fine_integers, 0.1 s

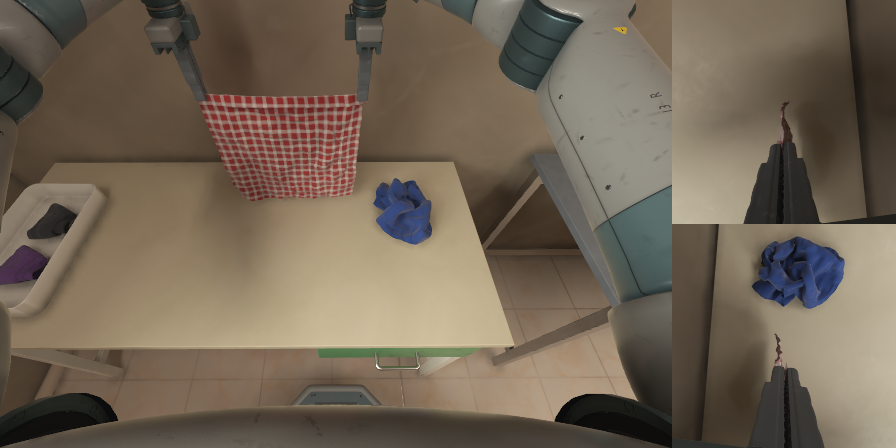R 778 -60 1231, 0 -1 -100, -100 0 0, 2. L 781 325 1228, 0 -1 -100, 100 -1 0, 2. Base. Head 0 55. Camera 131 3 1623, 57 0 -82, 0 -100 0
77760,-5969,123103,22128,-22176,32,196,78076,32529,122824,22257,22118,-141,197,0,0,0,14,9586

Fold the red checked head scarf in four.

77762,-6078,119775,22152,-22202,77,116,78114,32369,119518,22253,22120,-51,81,0,-8,-1,43,9585
